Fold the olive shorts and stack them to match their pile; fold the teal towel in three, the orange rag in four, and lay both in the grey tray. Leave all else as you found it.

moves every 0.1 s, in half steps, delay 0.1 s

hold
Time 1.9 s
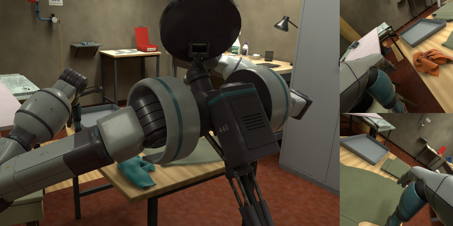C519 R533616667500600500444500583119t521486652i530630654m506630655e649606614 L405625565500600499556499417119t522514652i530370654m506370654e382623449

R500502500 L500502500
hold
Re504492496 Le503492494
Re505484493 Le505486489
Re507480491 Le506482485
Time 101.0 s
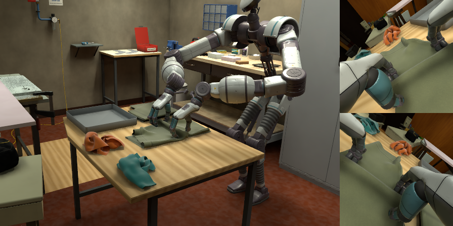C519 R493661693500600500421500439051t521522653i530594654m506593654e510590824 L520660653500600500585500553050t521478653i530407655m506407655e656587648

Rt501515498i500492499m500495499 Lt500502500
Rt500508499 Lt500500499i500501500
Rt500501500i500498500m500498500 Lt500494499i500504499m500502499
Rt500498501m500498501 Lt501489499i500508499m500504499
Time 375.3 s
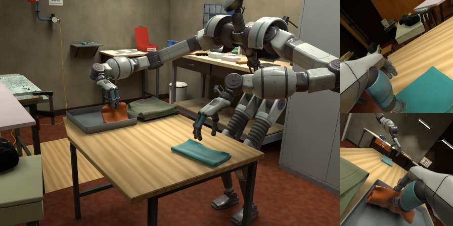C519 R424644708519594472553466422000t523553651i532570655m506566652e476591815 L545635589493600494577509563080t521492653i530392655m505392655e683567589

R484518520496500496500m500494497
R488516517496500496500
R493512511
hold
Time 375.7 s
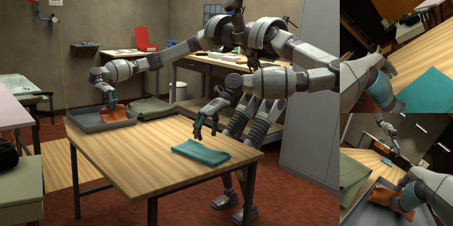C519 R421648712522592468552461424000t523553651i532570655m506566652e477594814 L545635589493600494577509563080t521492653i530392655m505392655e683567589

hold
Rt502526488
hold
R495504507498500498500
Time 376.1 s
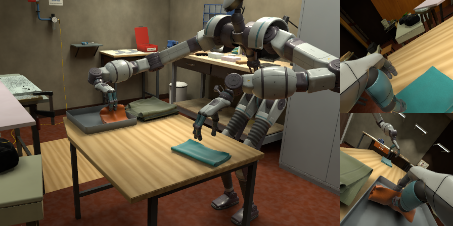C519 R420648712522592468552461424000t523553651i532570655m506566652e477594814 L545635589493600494577509563080t521492653i530392655m505392655e683567589

R489508513496500496500
R486514520494500497500
R484516522494500497500
R483518526493500495500e499500490
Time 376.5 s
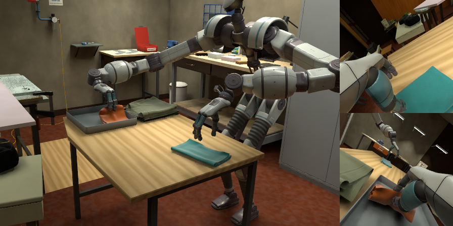C519 R419650715524591465551458425000t523553651i532570655m506566652e478595813 L545635589493600494577509563080t521492653i530392655m505392655e683567589

R481518526493500495500
R481520528493500495500
R481520528493500495500
R481518526493500495500
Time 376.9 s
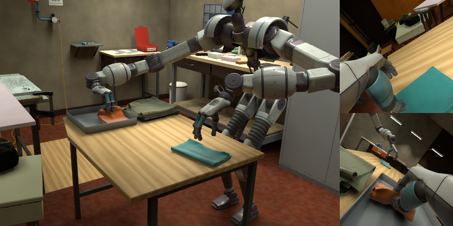C519 R415653720527588460549452428000t523553651i532570655m506566652e477595810 L545635589493600494577509563080t521492653i530392655m505392655e683567589

R482516522494500497500
R486516520496500496500
R490512517496500496500
R493506511
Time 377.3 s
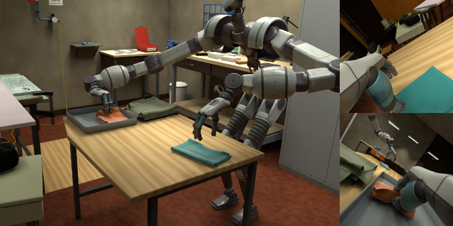C519 R412657725530584456548447430000t523553651i532570655m506566652e477596805 L545635589493600494577509563080t521492653i530392655m505392655e683567589

hold
R500500498
hold
hold
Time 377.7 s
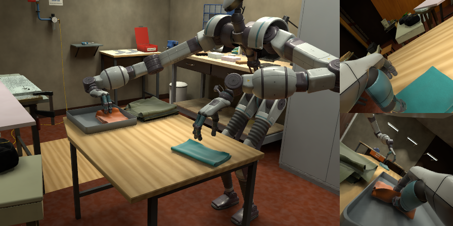C519 R411658726531584455547445431000t523553651i532570655m506566652e476596803 L545635590493600494577509563080t521492653i530392655m505392655e683567589

hold
Rt502522490i497481492m501496498
Rt500505497i497494496m500505500
Rt499486501i498508499m500514502
Rt499479502i498513500m500517502
Rt500478503i499514501m500513502
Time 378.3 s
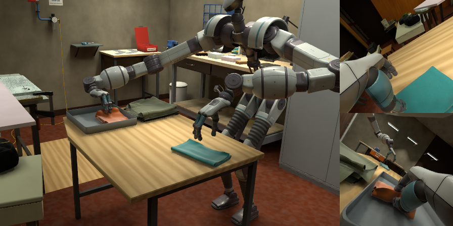C519 R411658726531584455547445431000t521551651i530571654m506571653e476596803 L545635589493600494577509563080t521492653i530392655m505392655e683567589

Rt500489501i500507500m500505500
Rt500497500m500501500
Rt500501500
R500500502502500502500t500499500i500502500m500502500
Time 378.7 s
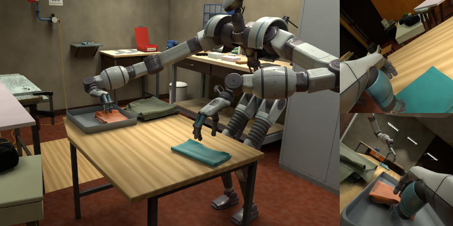C519 R411658726531584455547445431031t522532653i530583654m506583654e476596803 L545635589493600494577509563080t521492653i530392655m505392655e683567589

R498500502504500504500t500498500
R496500504507500505500m500502500
R496500504509500505500
R497500506509500505500
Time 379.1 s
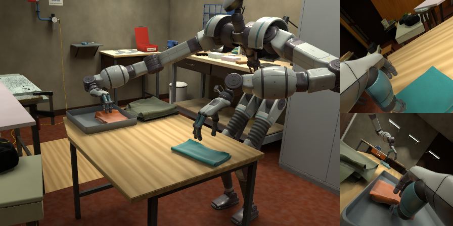C519 R410658727528586458549449429034t521531653i530585654m506585654e476596804 L545635589493600494577509563080t521492653i530392655m505392655e683567589

R497498506509500505500
R495498507509500507500
R495498509509500507500
R495498509509500505500
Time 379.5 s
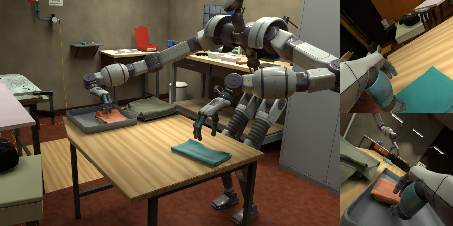C519 R409658729524590464551457426035t521530653i530585654m506586654e476594807 L545635589493600494577509563080t521492653i530392655m505392655e683567589

R495498509509500505500
R495498507509500505500
R493498509509500505500
R493498509509500507500t500499500i500502500m500501500e496484515
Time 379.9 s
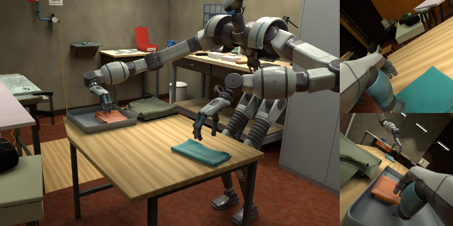C519 R408657731521593470552463423035t521530653i530585654m506586654e476593810 L545635589493600494577509563080t521492653i530392655m505392655e683566589

R493496511509500509500
R493496513511500509500t500497500i500502500m500502500
R491496513511500507500t500498500m500502500
R490496515511500507500t500497500i500502500m500503500
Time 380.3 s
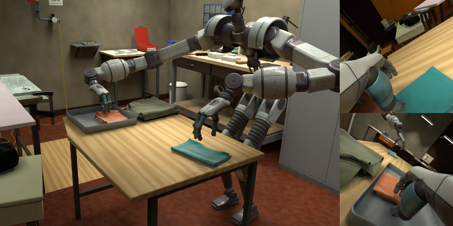C519 R406657733515596477554472421038t521529653i530587654m506587654e475590813 L545635590493600494577509563080t521492653i530392655m505392655e683567589

R488494515511500509500
R490494515513500509500t500497500i500503500m500502500
R493494511513500509500
R497492506511500507500m500501500
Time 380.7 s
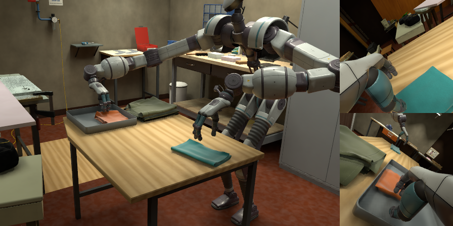C519 R404656737510598486556483419044t521526653i530590654m506590654e474587815 L545635589493600494577509563080t521492653i530392655m505392655e683567589

R496486504509500505500
R498476502507500505500
R500468502507500505500
R502462500506500503500
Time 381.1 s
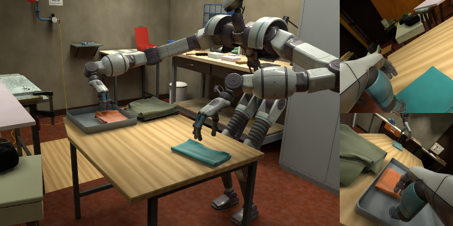C519 R403652738505600492556490418045t521525653i530591654m506591654e474584818 L545635589493600494577509563080t521492653i530392655m505392655e683567589

R500458500506500503500
R502456496506502503500e496474515
R508456485504506504500
R514456476504508504500
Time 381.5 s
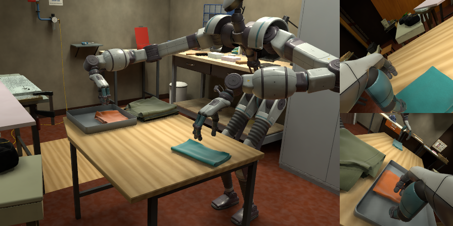C519 R403643737502600497555496417045t521525653i530591654m506591654e473580821 L545635589493600494577509563080t521492653i530392655m505392655e683567589

R515450472506510503500
R517444468506510503500
R519442468506510503500
R517448470506510503500
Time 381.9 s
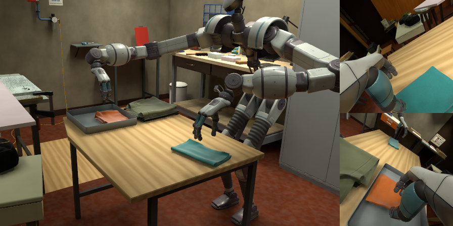C519 R406633731499600501549501413045t521525653i530591654m506591654e473576824 L545635589493600494577509563080t521492653i530392655m505392655e683567589

R515454474504510504500e495476507
R510470483502506502500
R505484493
hold
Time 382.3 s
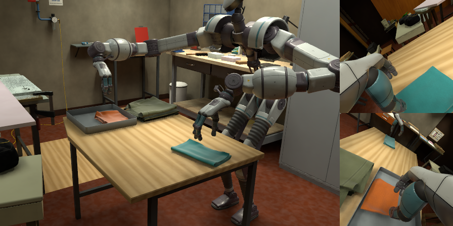C519 R409624727497600505544505410045t521525653i530591654m506591654e472572825 L545635589493600494577509563080t521492653i530392655m505392655e683566589

hold
hold
R513498487500504500500t500496500i500503500m500504500 L507494493
R527496475500506500500t500493500i500507500m500507500 L513488489
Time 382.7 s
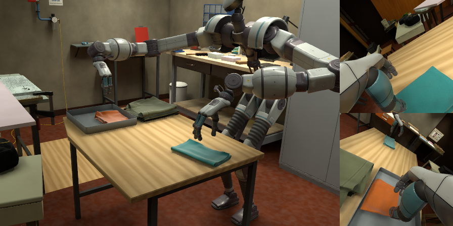C519 R409624727498600504544505410046t521525653i530591654m506591654e472572825 L545635589493600494577509563080t521492653i530392655m505392655e683566589

R537494468500508500500t500490500i500510500m500510500 L518484484
R537492466500508500500t500489500i500511500m500511500 L520484484
R538494464500508500500t500489500i500511500m500511500 L522482482
R540496461498510500500t500489500i500511500m500511500 L522482482
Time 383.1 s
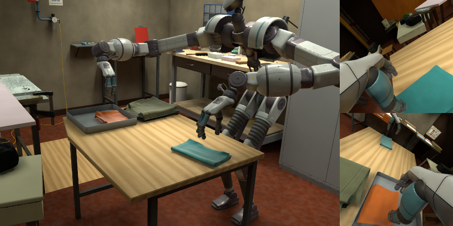C519 R417623720498600505539505408069t521513653i530603654m506603654e473573826 L549632586493600494577509563080t521492653i530392655m505392655e686562590

R544496461498510500500t501491500i500508500m500508500 L524482479
R546494459498510498500e500498502 L528482479
R550494456500510498500 L530480477
R549494454500510500500t500499500 L531482474
